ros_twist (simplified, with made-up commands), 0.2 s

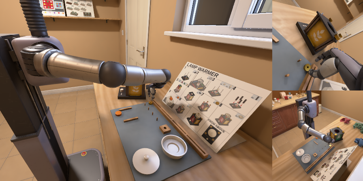R 566 -128 63, 0 0 -100, 6 100 0, 18, tips 13 17 104, 13 61 105, 5 36 62, -8 34 55. Base. Camera 232 -715 458, 33 82 -47, 93 -36 2

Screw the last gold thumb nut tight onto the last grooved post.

twist: {linear: {x: 0.002, y: 0.005, z: -0.053}, angular: {x: 0.01, y: 0.00, z: 0.34}}
gripper: {position: 0.019}
thumb: {thumb_x: -0.003, thumb_y: -0.034, thumb_z: 0.004}
index: {index_x: -0.004, index_y: 0.032, index_z: 0.004}
middle: {middle_x: -0.005, middle_y: 0.000, middle_z: 0.005}
ring: {ring_x: 0.000, ring_y: 0.000, ring_z: 0.010}
cmd_vel: {linear: {x: 0.000, y: 0.000}, angular: {z: 0.00}}
